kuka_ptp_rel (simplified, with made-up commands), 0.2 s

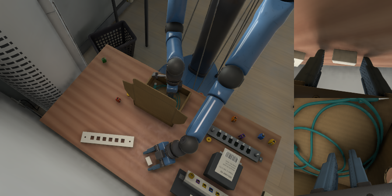R joints -32 15 100 0 -107 -88, 472 34 33, 11 8 -99, -86 -49 -13, 22. L joints 2 45 35 40 -46 -58, 802 139 21, 60 -44 -67, 60 80 0, 64. Torso joints 610. Base. Camera 875 191 944, -32 -25 -92, -60 80 -1

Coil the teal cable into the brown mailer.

R: PTP_REL {A1 -0.38, A2 1.44, A3 -4.37, A4 -0.22, A5 -0.29, A6 -1.32}
L: PTP_REL {A1 -0.02, A2 -0.11, A3 0.25, A4 -0.10, A5 -0.08, A6 0.13}
